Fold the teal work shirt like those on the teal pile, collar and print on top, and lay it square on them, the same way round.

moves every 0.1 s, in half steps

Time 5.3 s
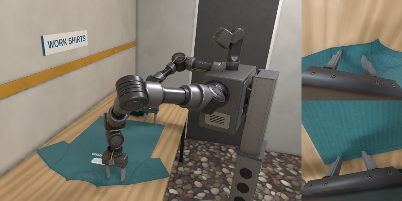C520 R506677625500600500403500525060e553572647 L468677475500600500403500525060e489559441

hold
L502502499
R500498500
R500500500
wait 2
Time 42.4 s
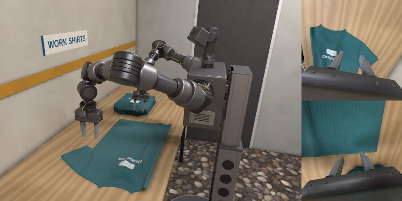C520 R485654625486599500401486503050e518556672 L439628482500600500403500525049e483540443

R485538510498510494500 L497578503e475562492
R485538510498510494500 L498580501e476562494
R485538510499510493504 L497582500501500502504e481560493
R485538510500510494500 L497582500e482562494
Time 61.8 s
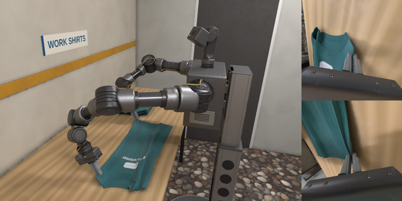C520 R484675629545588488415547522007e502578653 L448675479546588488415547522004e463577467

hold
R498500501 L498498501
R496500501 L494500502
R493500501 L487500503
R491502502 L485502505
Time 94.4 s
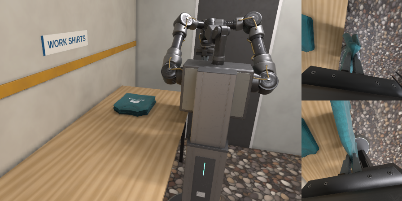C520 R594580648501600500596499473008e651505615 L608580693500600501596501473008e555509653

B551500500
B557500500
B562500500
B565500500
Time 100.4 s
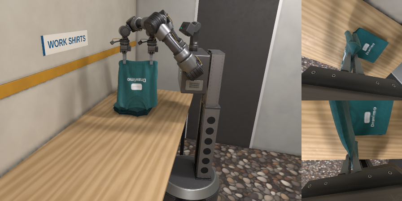C520 R505580660500600501503499600007e522505723 L458580663500600500503500600008e508509620

hold
hold
hold
hold
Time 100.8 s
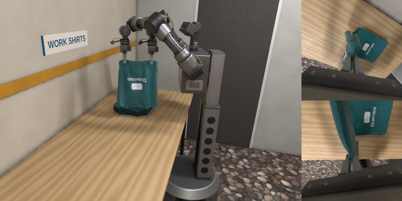C520 R505580661500600500503500600007e522505724 L458580663499600500503500600008e508509620

B500500500
hold
hold
hold
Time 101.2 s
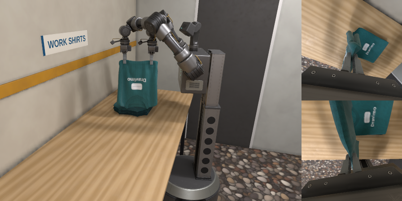C520 R505580661500600500503500600007e522505724 L458580663499600500503500600008e508509620

hold
hold
hold
hold
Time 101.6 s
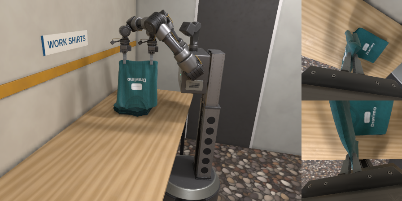C520 R505580661500600500503500600007e522505724 L458580663500600500503500600008e508509620

hold
hold
hold
hold
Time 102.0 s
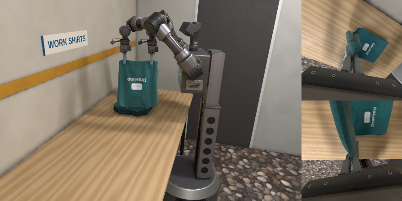C520 R505580661500600500503500600007e522505724 L458580663500600500503500600008e508509620

hold
hold
hold
hold
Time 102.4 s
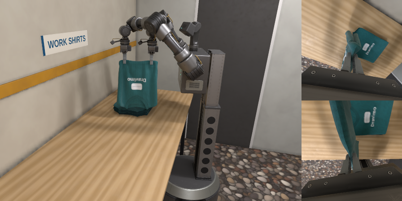C520 R505580661500600500503500600007e522505724 L458580663500600500503500600008e508509620

hold
hold
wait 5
R498500501500502500500 L498500501500502500500
R496500501498502501500 L496498501
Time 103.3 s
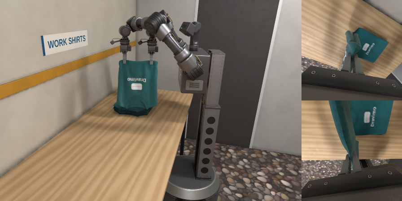C520 R505580661500600500504500600007e522505724 L458580663500600500504500600008e508509621

R490502501496502501500 L490498501497502500500
R484502500 L484500500
R479502503496500501500 L479502503496500501500
R474502501494500502500 L473502502493500501500
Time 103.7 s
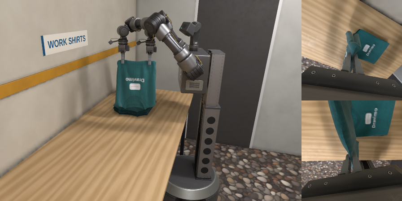C520 R502581661499600497505503600007e521506725 L454580663499600497505503600008e508510625

R470502499491500502500 L470500502491502502500
R501500502500500500500 L501500502500500500500
hold
hold
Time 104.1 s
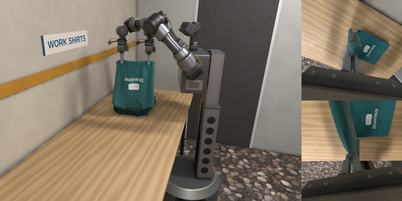C520 R501581661499600497505503600007e520506726 L454581663500600497505504600008e508510627

L503496495
hold
hold
hold
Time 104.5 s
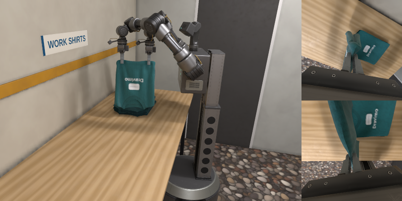C520 R501581661499600497505503600007e520506726 L454581663500600497505503600008e508510627

hold
hold
hold
hold
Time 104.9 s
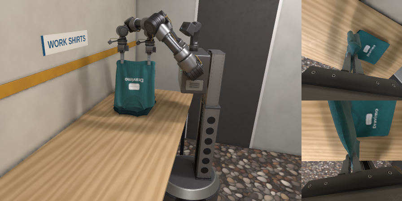C520 R501581661499600497505503600007e520506726 L454580663499600497505503600008e508510627

hold
hold
hold
hold
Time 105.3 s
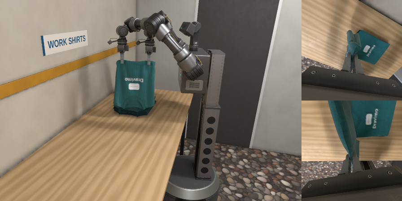C520 R501581661499600497505503600007e520506726 L454580663499600497505503600008e508510627

hold
hold
hold
hold
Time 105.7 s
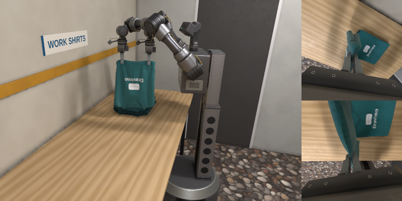C520 R501581661499600497505503600007e520506726 L454580663500600497505503600008e508510627

hold
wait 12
R500500500 L500500500
Re494494500 Le496494495
Re490490501 Le492490491
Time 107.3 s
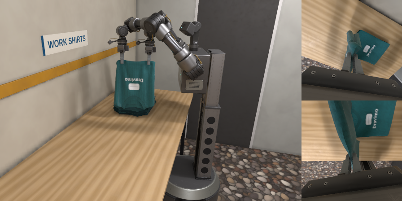C520 R501581661499600497505503600007e520506726 L454580663499600497505503600008e507510627

Re486488502 Le490486488
Re484488500 L502502499e487486488
Re483484502 Le485482486
Re482482500 L501502502e484480485
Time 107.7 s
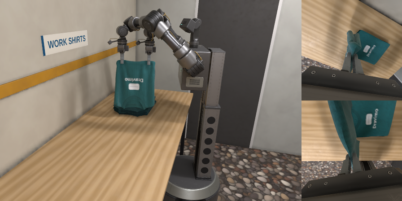C520 R501581661499600497505503600007e517503726 L454581663500600497505503600008e505507625

Re479480500 Le483478486
R500502500e477480498 Le480478486
Re477480498 Le480478486
Re479480497 Le481478487
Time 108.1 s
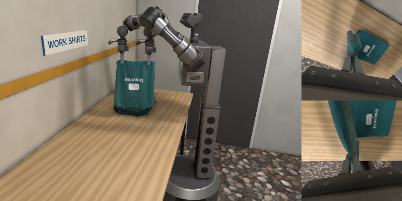C520 R501581661499600497505503600007e512499726 L454581663499600497505503600008e501502622

Re479480497 Le482478489
Re479480497 Le481478490
Re480480496 Le481478490
Re480480496 Le482478492
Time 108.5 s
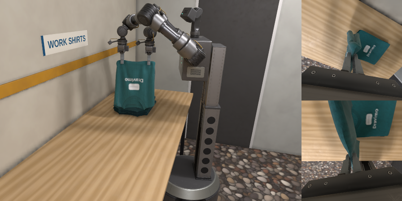C520 R501581661499600497505503600007e508495725 L454581663499600497505503600008e497498620

Re482480494 L500498500e482478492
Re482480494 Le484480493
R502498499e484482493 Le483480496
R503498500e484482493 Le486480496
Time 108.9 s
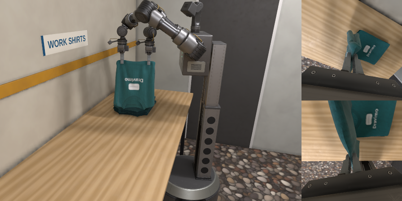C520 R501581661499600497505503600007e504491723 L454581663500600497505503600008e494494619

Re488484495 Le487484498
Re489488496 Le489486496
R500498500e492490497 Le493490498
Re495492497 L500496500e494492500
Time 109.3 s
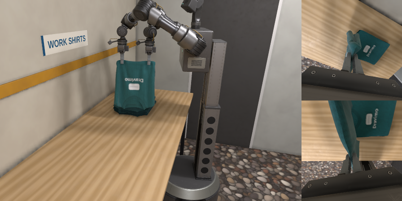C520 R501581661499600497505503600007e502488722 L454581663500600497505503600008e492491618

Le496494498
hold
hold
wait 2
R497496500 L500500500
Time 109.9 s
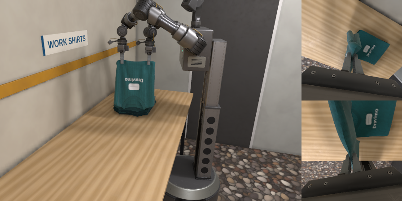C520 R501581661499600497505503600007e502488722 L454581663499600497505503600008e491490618

R496498498502500499500 L497500500503500500500
R492500497 L492500499503502500500
R486502493500502500500 L487500500500504500500
R481502490497504503500 L482502500496504501500
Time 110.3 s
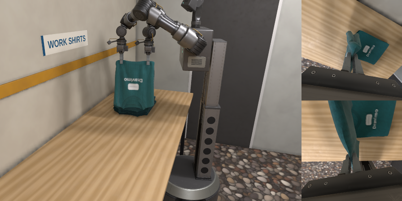C520 R499581660500600497506503600007e501488721 L452581663499600498506502600008e491491618

R477504491496506501500 L477504501496506501500
R474506488494508500500 L474504501494508502500
R470506483493508501500 L472506498493508501500
R469508479491508502500 L471508493493508501500
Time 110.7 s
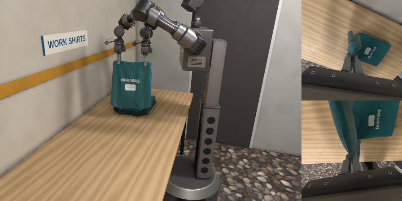C520 R494582658499600494511506599007e500491721 L447582663498600494511507599008e490492624

R471510478491508502500 L472510492493508501500
R474512475491510502500 L475510490491510502500e494518524
R476512475491510502500 L478512490491510502500e491522521
R479514476491508502500 L481516490491508502500
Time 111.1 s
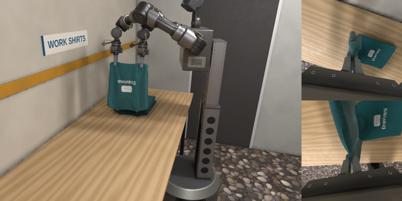C520 R488585653497599488517512598007e498495720 L442584661497599488518512598008e489496629

R480518477493508501500 L484518490491508502500
R486522480494508500500 L489524493493508501500
R491524487496506501500 L495528497497506500500
R498526494498504501500 L498528501500504500500
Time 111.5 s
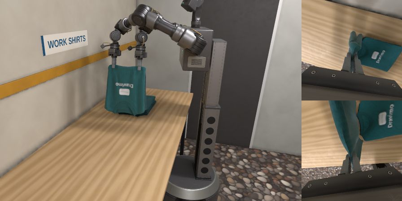C520 R485589649496599485522516596007e496499718 L439589660496599484523516596008e488500632

R501526502 L501526507e486528493
R503524510502502499500 L505524515503502500500
R504522520504502499500 L506522519504502499500
R505518527506502498500 L506516526506502498500
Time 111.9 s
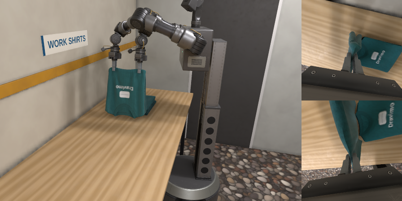C520 R485594650496599486524514596007e495502718 L439595662496599486524514596008e485504631

R508512530504500499500 L509512532
R509508532504500499500 L510508533504500499500
R510508533504500499500 L510508533504500499500
R510508533504500499500 L507508533504500499500
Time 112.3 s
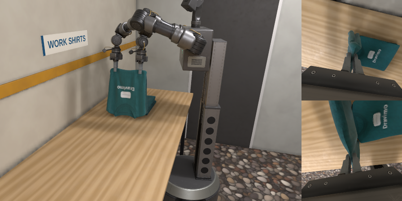C520 R487597657497599490524511596007e494503721 L441597668497599489525511596008e485507634

R509510532504500499500 L507512533504500499500
R509512532504500499500e497498515 L509514532504500499500
R508516530e496500517 L508516530
R508516530502500499500 L508516530503500500500
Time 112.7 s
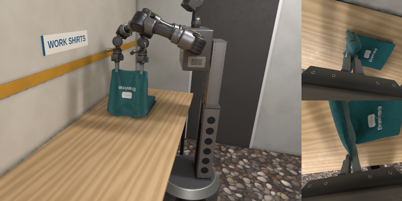C520 R488599663498600492524508597007e493503725 L443600675498600492525508597008e485509637

R509518529502500499500 L508516530503500500500
R508518530503500500500 L509518529
R508520530503500500500 L509520529503500500500
R509520529 L509520529504500499500
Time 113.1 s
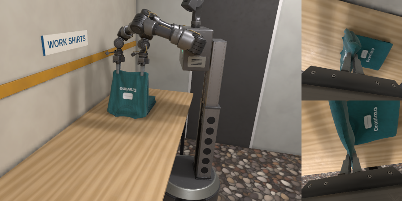C520 R489603669498600493524507597007e491504728 L444603680498600493525507597008e485513641

R508520528502500499500 L508520528
R508522528 L508522528
R508524528503500500500 L508524528
R508524528503500500500 L506524529
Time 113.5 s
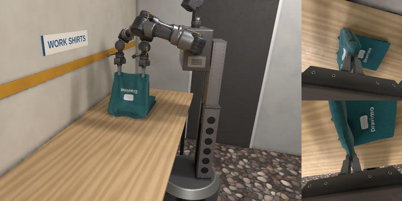C520 R491608675499600495524505597007e489507732 L446608687499600495525505597008e485517645

R506522526 L506524526503500500500
R505520522502500499500 L507520523
R506520519 L506518519
R506516516 L506516516
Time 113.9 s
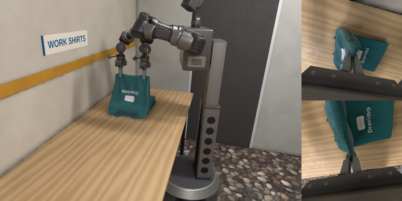C520 R492613680499600496524504597007e488510734 L447613691499600496525504597008e486520649

R505512515 L503512513
R503506510 L502506509
R501504504 L502504506
hold
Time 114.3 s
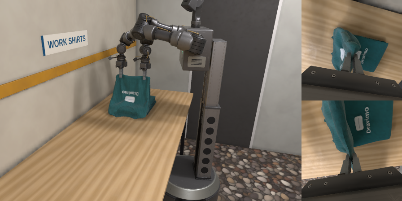C520 R493614682499600496524504597007e487512736 L447615694499600496525504597008e486522651

R500500500 L500500500502500499500
hold
hold
hold
hold
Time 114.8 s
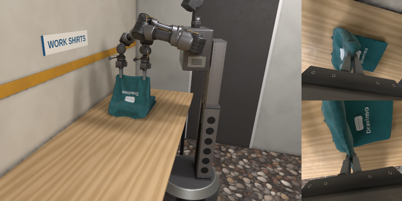C520 R493615682499600496524504597007e487512736 L447615694499600497525503597008e486522651

hold
R500500497 L500500497
L500500494 B500500498
R502500496 L500500494500498500500 B500500495
R502500496500498500500 L500498494 B500500491
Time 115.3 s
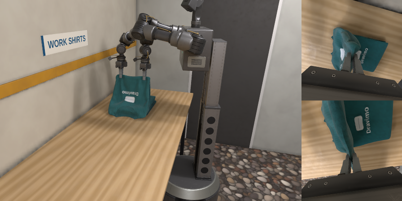C520 R493615682499600496525504597007e488512736 L447615694499600497525503597008e485522651

R500498494 L501498492 B500500489
R499498493500498500500 L500500487500498500500 B500500487
R500498487500496500500 L499500480500496500500 B500500485
R500500482500494500500e505494478 L498500476500494500500 B500500483
